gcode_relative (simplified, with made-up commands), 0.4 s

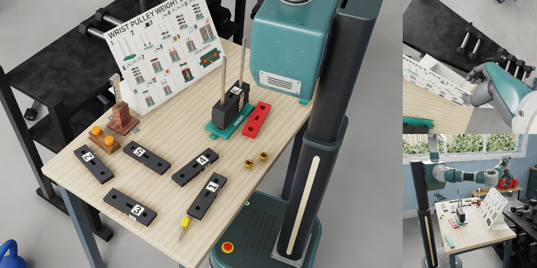R 580 -235 340, -48 14 -87, 80 -34 -50, 34, tips 15 22 125, 23 71 125, 7 71 125, -10 41 66, -21 39 60. Base. Camera -117 920 1108, 27 -61 -75, -92 -40 0

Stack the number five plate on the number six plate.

G91 G1 X-1.6 Y1.7 Z1.1 A-0.1 B-0.1 C0.0 S33.9
M100 (base) -0.1 1.7 0.1
